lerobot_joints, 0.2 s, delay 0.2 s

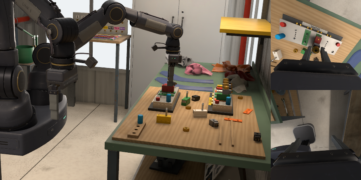R joints 86 -22 59 121 1 61 -23, 296 -315 204, 0 0 -100, -8 -100 0, 110. L joints 10 49 -31 51 6 75 160, 572 471 127, -1 0 -100, -17 98 0, 32. Torso joints 541. Base. Camera 626 -1330 562, -12 96 -27, 99 13 4
{"right_j1.pos": 85.9, "right_j2.pos": -21.7, "right_j3.pos": 59.4, "right_j4.pos": 121.1, "right_j5.pos": 1.1, "right_j6.pos": 60.9, "right_j7.pos": -22.5, "right_grip.pos": 100, "left_j1.pos": 9.9, "left_j2.pos": 49.0, "left_j3.pos": -31.0, "left_j4.pos": 50.6, "left_j5.pos": 5.6, "left_j6.pos": 74.7, "left_j7.pos": 159.7, "left_grip.pos": 29, "t1.pos": 540.6, "forward.pos": 0.0, "left.pos": 0.0, "turn_left.pos": 0.0}

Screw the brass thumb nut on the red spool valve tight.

{"right_j1.pos": 85.9, "right_j2.pos": -21.7, "right_j3.pos": 59.4, "right_j4.pos": 121.2, "right_j5.pos": 1.2, "right_j6.pos": 60.9, "right_j7.pos": -22.5, "right_grip.pos": 100, "left_j1.pos": 9.7, "left_j2.pos": 48.7, "left_j3.pos": -31.5, "left_j4.pos": 51.3, "left_j5.pos": 6.1, "left_j6.pos": 74.0, "left_j7.pos": 162.1, "left_grip.pos": 15, "t1.pos": 540.6, "forward.pos": 0.0, "left.pos": 0.0, "turn_left.pos": 0.0}
